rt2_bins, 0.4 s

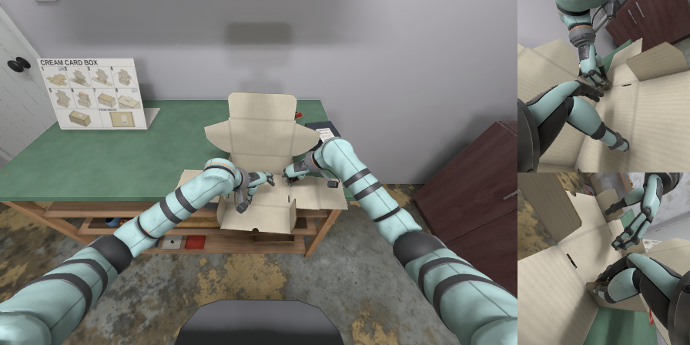R 544 -108 856, 26 0 -96, -1 100 0, 0, tips 13 32 104, 18 42 104, 3 42 104. L 476 -1 880, 9 -11 -99, -64 75 -14, 81, tips 13 10 103, 18 -89 104, 3 -89 106. Base. Head 1 44. Camera 127 1 1390, 65 1 -76, 1 -100 0

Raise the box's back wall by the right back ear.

0 128 128 128 128 128 128 255 128 128 128 128 128 128 128 128 128 68 125 144 88 96 120 1 128 128 128 128 128 128 129 127 128 128 128 128 128 128
